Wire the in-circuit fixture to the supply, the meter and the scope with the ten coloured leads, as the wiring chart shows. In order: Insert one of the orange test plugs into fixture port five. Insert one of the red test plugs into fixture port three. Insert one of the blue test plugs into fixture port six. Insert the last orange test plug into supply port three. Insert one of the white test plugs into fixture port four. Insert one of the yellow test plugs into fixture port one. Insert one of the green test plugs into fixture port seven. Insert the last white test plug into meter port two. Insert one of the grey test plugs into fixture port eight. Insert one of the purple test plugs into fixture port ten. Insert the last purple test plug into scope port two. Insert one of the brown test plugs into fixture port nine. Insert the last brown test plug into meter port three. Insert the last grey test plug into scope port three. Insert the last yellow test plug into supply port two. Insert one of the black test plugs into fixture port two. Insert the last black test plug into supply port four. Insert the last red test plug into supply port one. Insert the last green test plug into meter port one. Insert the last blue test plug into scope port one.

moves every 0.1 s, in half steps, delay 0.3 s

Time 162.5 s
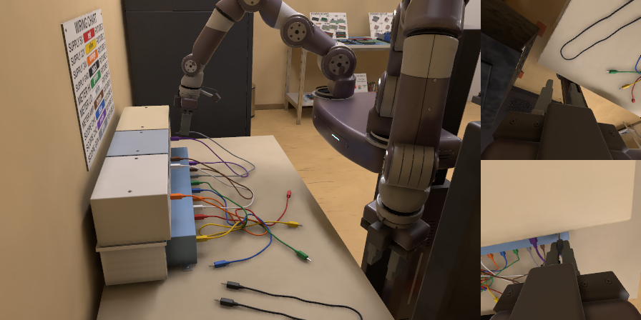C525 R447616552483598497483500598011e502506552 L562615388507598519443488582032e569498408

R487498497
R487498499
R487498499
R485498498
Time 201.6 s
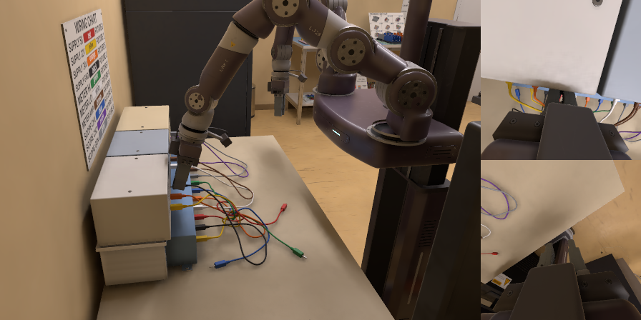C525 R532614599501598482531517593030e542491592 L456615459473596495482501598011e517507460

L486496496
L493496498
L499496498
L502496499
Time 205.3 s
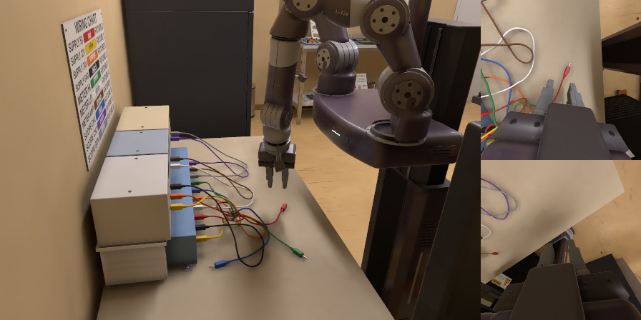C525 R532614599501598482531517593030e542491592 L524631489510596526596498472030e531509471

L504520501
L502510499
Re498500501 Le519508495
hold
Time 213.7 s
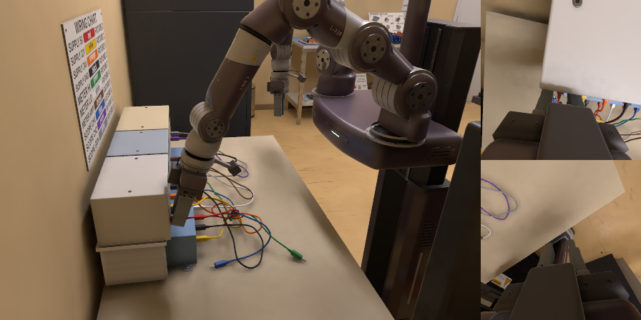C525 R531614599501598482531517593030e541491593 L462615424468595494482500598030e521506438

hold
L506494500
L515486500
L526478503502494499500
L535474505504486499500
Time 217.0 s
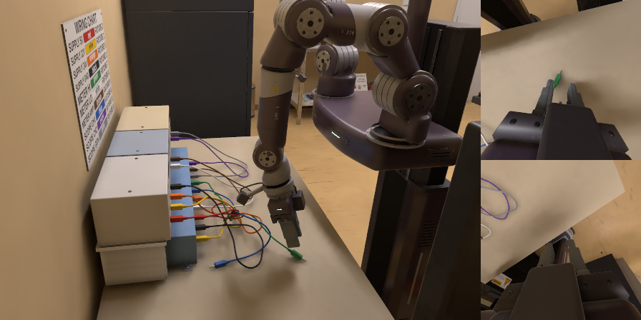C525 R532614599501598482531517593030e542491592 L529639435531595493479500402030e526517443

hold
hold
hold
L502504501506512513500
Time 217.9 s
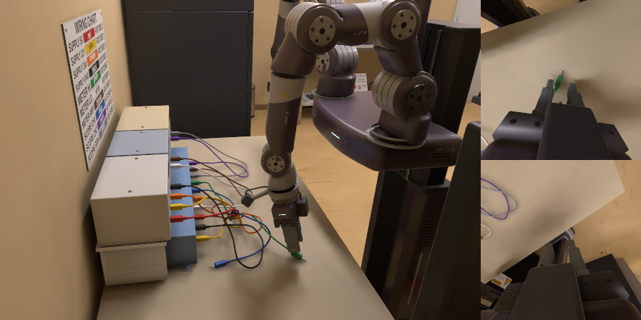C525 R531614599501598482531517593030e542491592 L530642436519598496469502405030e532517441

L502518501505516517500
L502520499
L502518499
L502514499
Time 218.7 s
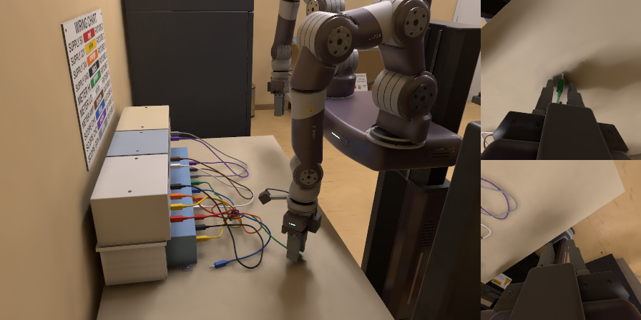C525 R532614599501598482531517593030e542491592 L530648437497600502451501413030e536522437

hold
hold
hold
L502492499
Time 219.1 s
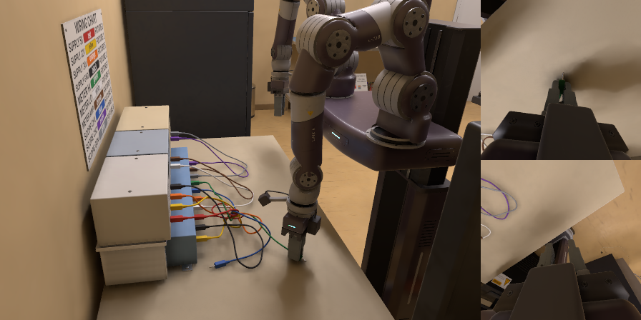C525 R532614599501598482531517593030e542491592 L530649437497600502451501413011e535523437

L502480499
L500464500501502502500
L500450500501506502500
L499432498499518502500
L500418500497532503500
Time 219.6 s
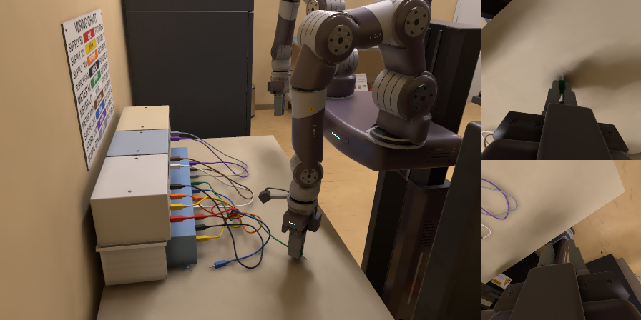C525 R532614599501598482531517593030e542491592 L530647437497600502451500413011e536521437

L494414510497548505500
L487416520495564505500
L474424534493572506500
L464432548492574508500
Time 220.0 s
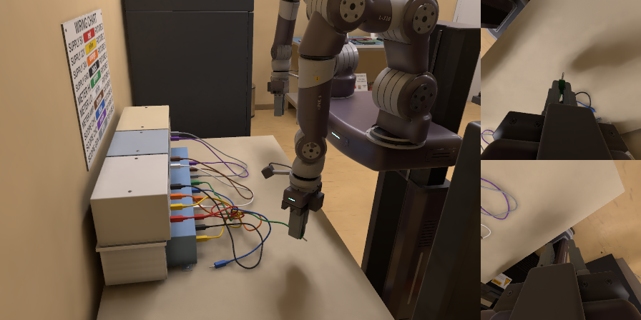C525 R532614599501598482531517593030e542491592 L529628438494600501432496426011e541502440

L457438560492576508500
L452444566490576507500
L447454563490574507500
L444466558490572507500
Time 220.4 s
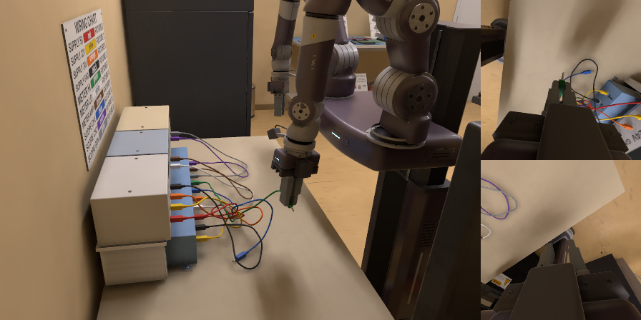C525 R532614599501598482531517593030e542491592 L523614446488599499407489466011e545491448

L434480554487572506500
L423492551485572506500
L414504547485576506500
L406512543483576507500
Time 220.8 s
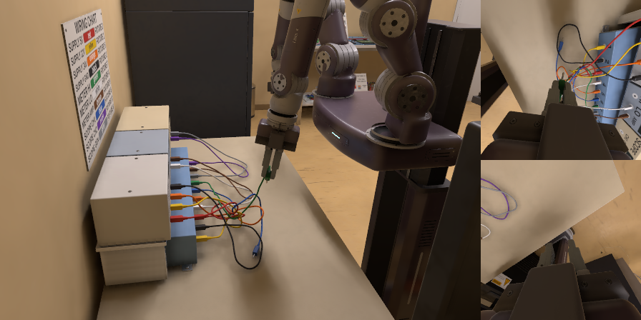C525 R532614599501598482531517593030e542491592 L509605461482598497405483528011e544483460

L404514542481574507500
L405514539481574507500
L408518534481568507500
L411520531483560507500
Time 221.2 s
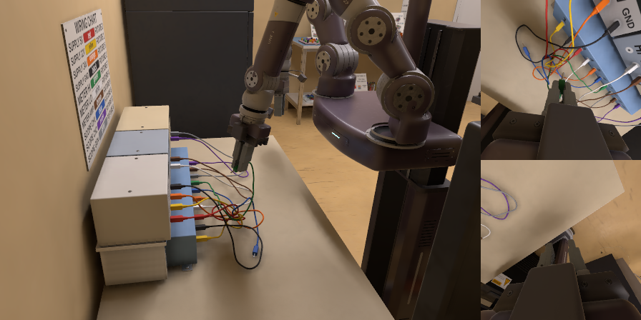C525 R532614599501598482531517593030e542491592 L489607471476597495436488576011e535490467

L419522521487546504500
L428524510490530503500
L444522501495516504500
L459516495
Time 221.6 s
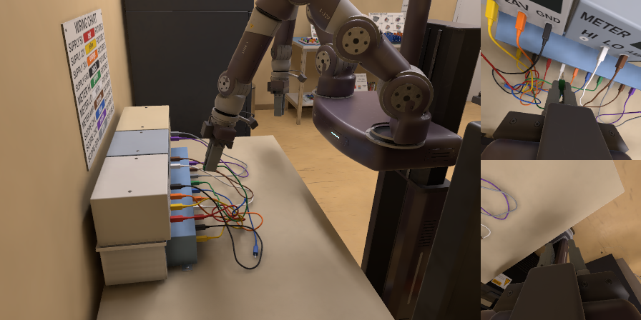C525 R532614599501598482531517593030e542491592 L472611478471596495472497596011e528497471

L473508493
L486502494501500502500
L493498496
hold
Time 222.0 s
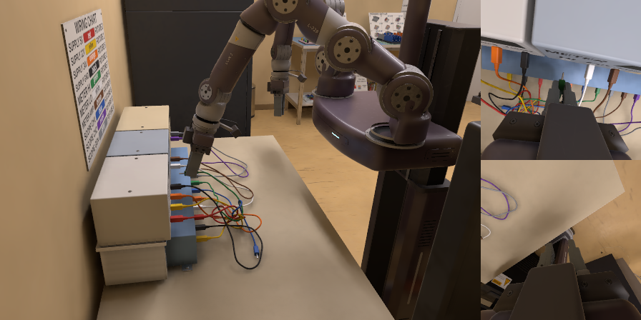C525 R531614599501598482531517593030e542491592 L460616478470595495482500598011e520507472

hold
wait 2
L499498498499500502500
L495496497499500504500
L491496496499500504500
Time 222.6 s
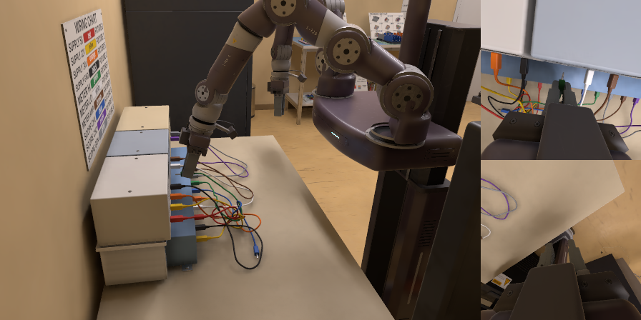C525 R532614599501598482531517593030e542491592 L459616478469595495482500598011e520507471

L488498495
L488498495
L486498496
L484496496
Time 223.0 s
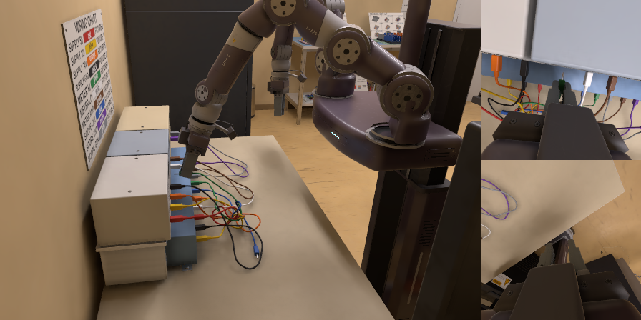C525 R532614599501598482531517593030e542491592 L457616478467594494482500598011e519508471

L484498494
L479498493
L479498493
L477498494
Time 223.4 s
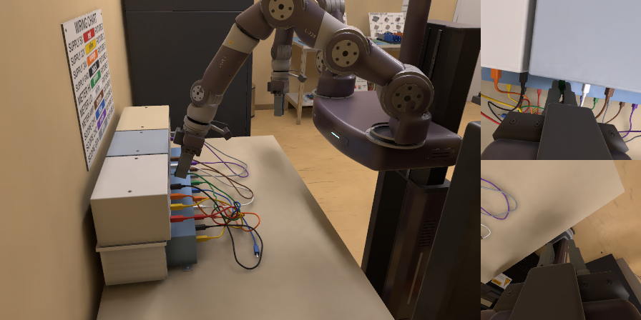C525 R532614599501598482531517593030e542491592 L455616477468594494482500598011e518510471

L475498493
L482498495
hold
L491498496
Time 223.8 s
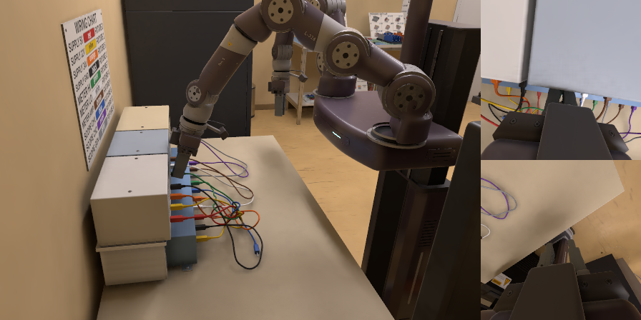C525 R532614599501598482531517593030e542491592 L453616477469595494483501598011e517511470

L498498499
L499498498
hold
hold
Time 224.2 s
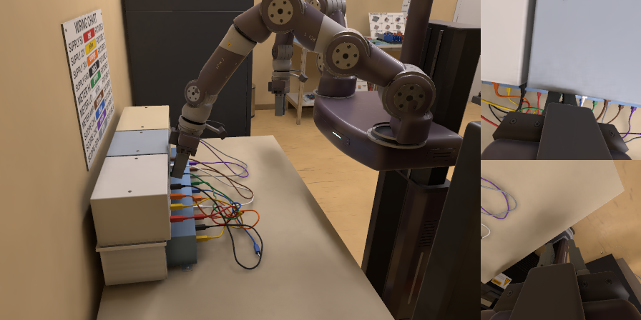C525 R532614599501598482531517593030e542491592 L453616477468595494482500598011e517511471

L501500498501498502519
hold
L503500497
hold
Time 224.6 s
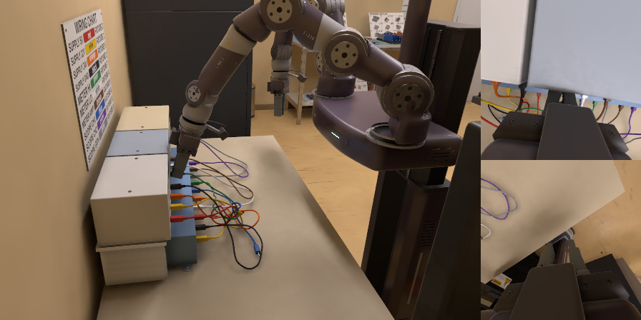C525 R532614599501598482531517593030e542491592 L453616477468594494482500598011e517511471

hold
hold
hold
hold
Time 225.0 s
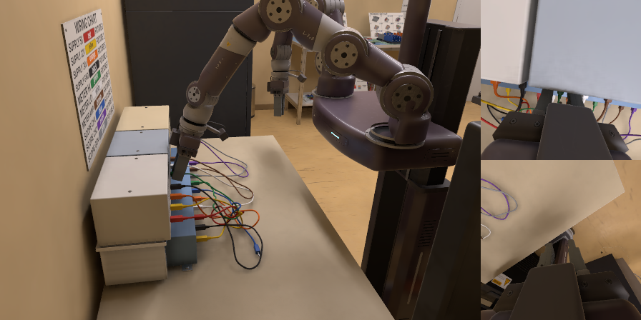C525 R531614599501598482531517593030e542491592 L453616476467594494482500598030e517510471

hold
hold
L501498498
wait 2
L508492498
L515486500
L525480499500496500500
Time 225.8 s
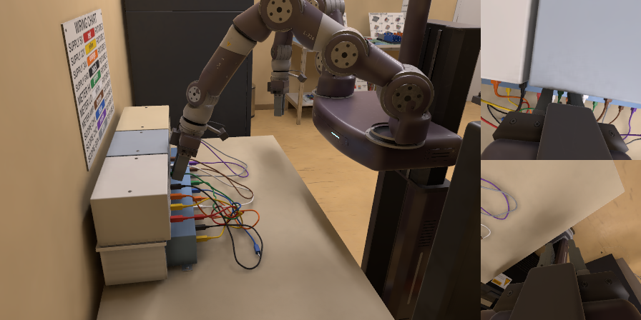C525 R532614599501598482531517593030e542491592 L453616476467594494482500598030e517510471

L541476497501490498500
L559474489503478495500
L578478482502466493500
L593486476504452491500
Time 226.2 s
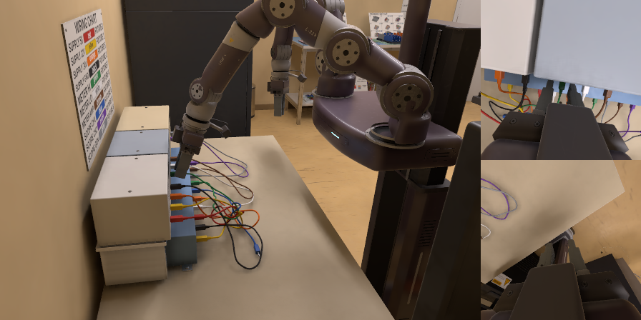C525 R531614599501598482531517593030e542491592 L456613476467594493479500598030e521505471

L603492469504440491500
L609498465502436491500
L611500465500436494500
L605508460496434495500
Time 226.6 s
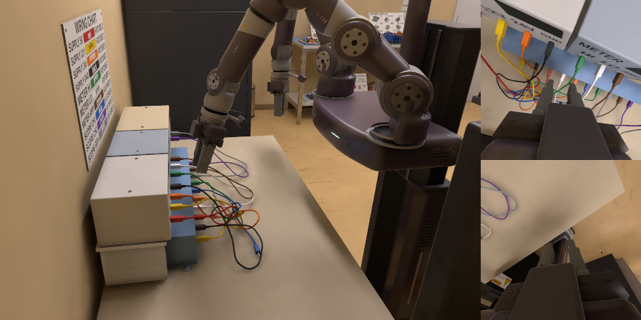C525 R532614599501598482531517593030e542491592 L473609472475596488452499588030e528496470

L598518456495434495500
L586534451493434498500
L576550445491434498500
L565562442490436501500
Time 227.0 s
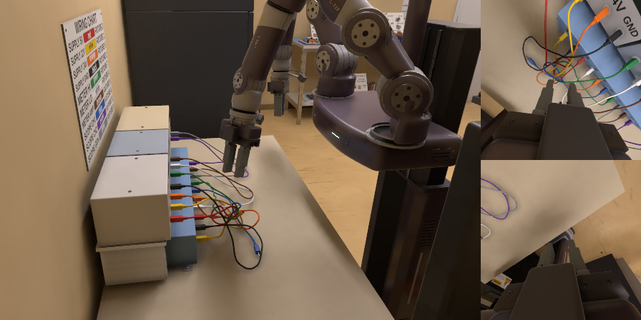C525 R532614599501598482531517593030e542491592 L496610464487597478417501555030e533492470

L555566445488440503500
L543562455490452503500
L532556466492466502500
L526552474493474504500
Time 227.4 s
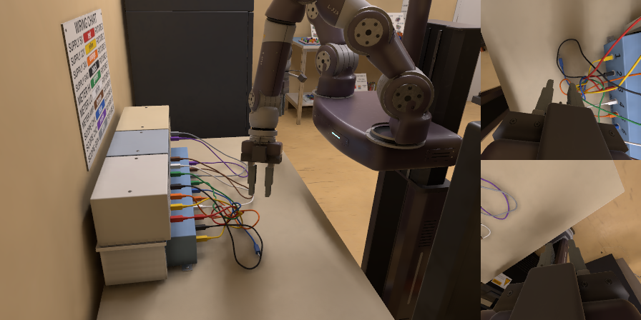C525 R532614599501598482531517593030e542491592 L511622453500595468401503510030e525501468

L520548482495482504500
L514540490497490503500
L507528496500496500500
L503514497
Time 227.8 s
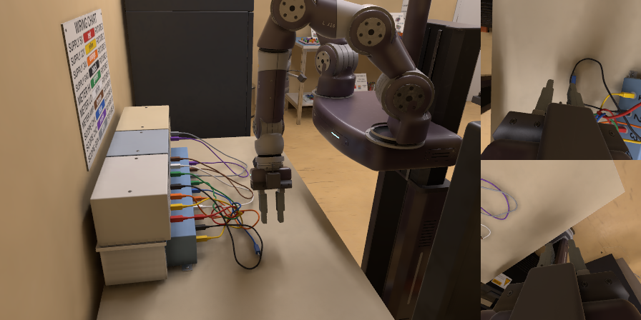C525 R531614599501598482531517593030e542491592 L517634446506593463401500484030e525514465

L501506498500500500500
hold
hold
hold
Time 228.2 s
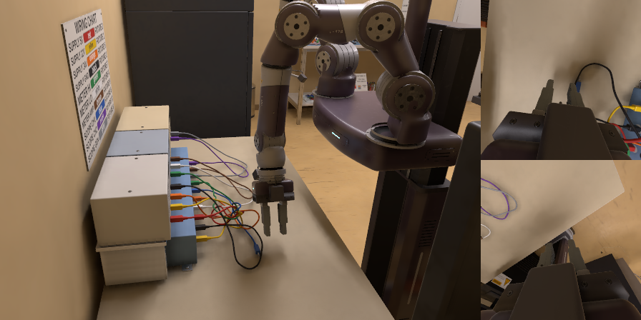C525 R531614599501598482531517593030e542491592 L518640445508593463402500481030e525518465

hold
L502514499
L502528499
L499528498
L495522497
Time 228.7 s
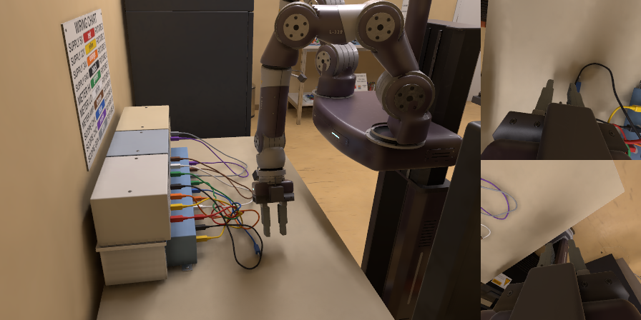C525 R532614599501598482531517593030e542491592 L518640445507593463402500481030e525520465

Re498500501 L480512495e500516494
Re496500501 L465504493e499510490
Re497500503 L458498491e495506489
L460498491e491504490
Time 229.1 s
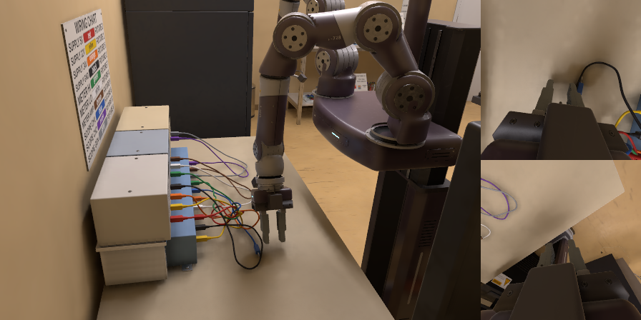C525 R532614599501598482531517593030e542491592 L517646445508592463402501481030e524525465

Re498500501 L471502494e494508493
L484506496
L495510497
L499510498
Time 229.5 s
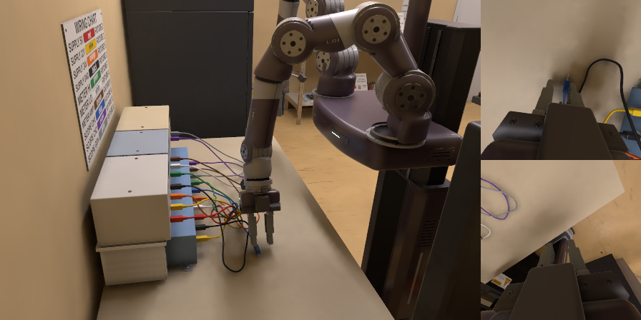C525 R531614599501598482531517593030e542491592 L508646443508593463402501481030e523527463

L502510499
L502508499
hold
hold
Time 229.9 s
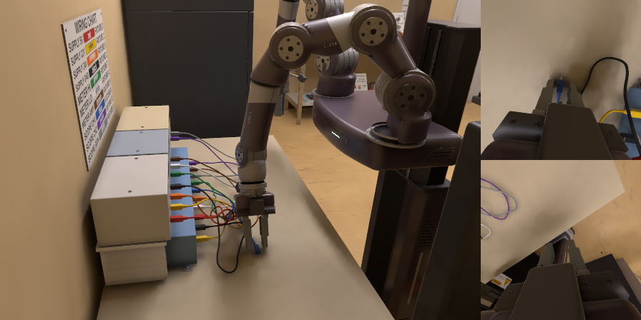C525 R532614599501598482531517593030e542491592 L506649443508593463402500481030e522529463

L501498498501500502470
hold
L502500499
hold
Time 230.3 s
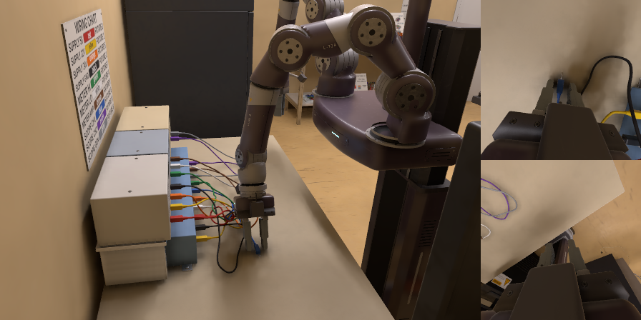C525 R532614599501598482531517593030e542491592 L506650443507593463402500481028e522530463

hold
hold
L506496498
L510492499
L518486503
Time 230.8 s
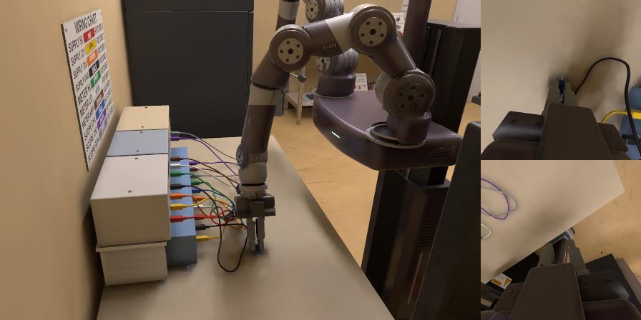C525 R531614599501598482531517593030e542491592 L506650443507593463402500481011e522530463

L529484508
L542482515
Re498500501 L548482524501502498500e540480516
L547478534503508497500e548476522
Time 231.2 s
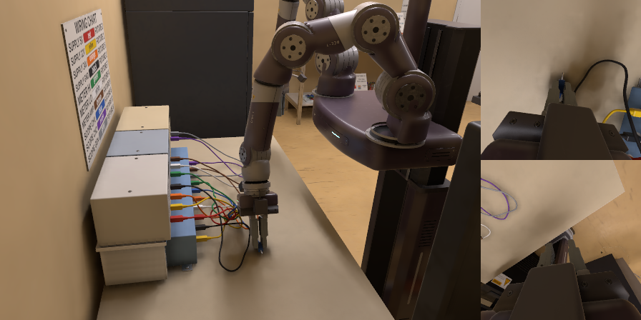C525 R531614599501598482531517593030e541491592 L509648444506593463402499481011e524528463

L540472547506516498500e547470528
L528466563506524498500e543464536
L516460572507530496500
L503454578509536495500
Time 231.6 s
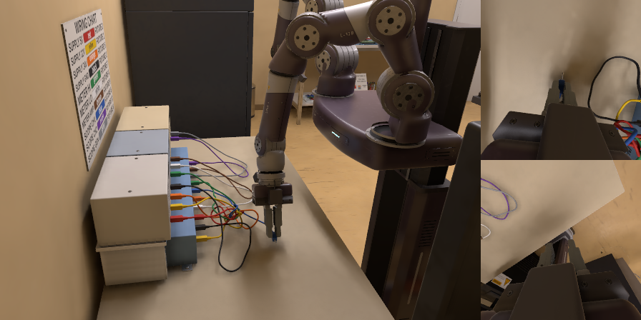C525 R532614599501598482531517593030e541490593 L519642452504593464401500488011e535522469

L491450579510540497500
L478446577508540498500
L466440578508540498500
L459438576506542498500
